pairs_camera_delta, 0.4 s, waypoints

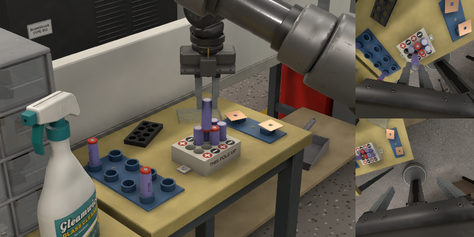R 348 -227 1234, 2 89 46, 74 -32 59, 110. L 62 -34 1213, 2 89 46, 100 -1 -1, 21. Camera 681, -2 -89 -46

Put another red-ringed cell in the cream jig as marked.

R: position x=+0 y=+0 z=+0 rotation rx=+0.0 ry=+0.1 rz=+0.1 | L: position x=+1 y=+23 z=+12 rotation rx=+0.4 ry=-0.1 rz=-0.3 grip=-5
